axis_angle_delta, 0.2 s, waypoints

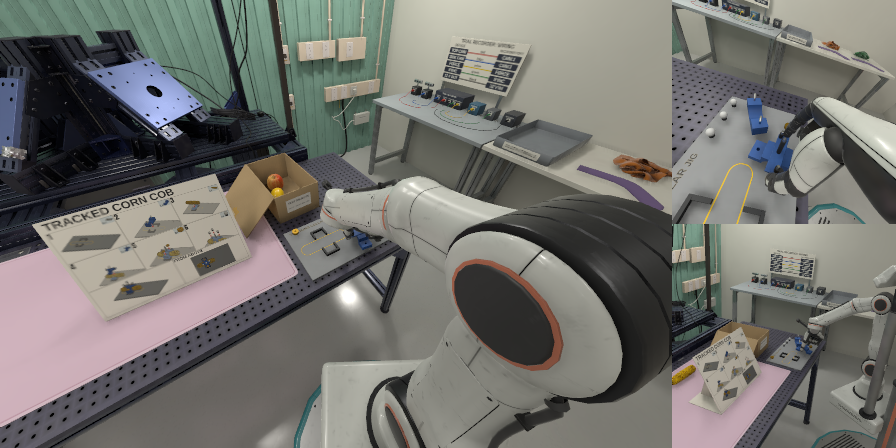R 570 49 65, 30 12 -95, 39 -92 0, 52, tips 21 17 177, 22 116 178, 9 64 89, -14 60 79, -31 59 72. Base. Camera 22 155 648, 71 -2 -70, -3 -100 0

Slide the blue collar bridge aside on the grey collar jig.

position: 0.1 0.1 -0.2; gripper: 3.7; thumb: 0.2 2.5 -0.3; index: 0.1 -2.6 -0.4; middle: 0.0 0.0 0.0; ring: 0.0 0.0 0.0; little: 0.1 0.0 0.0
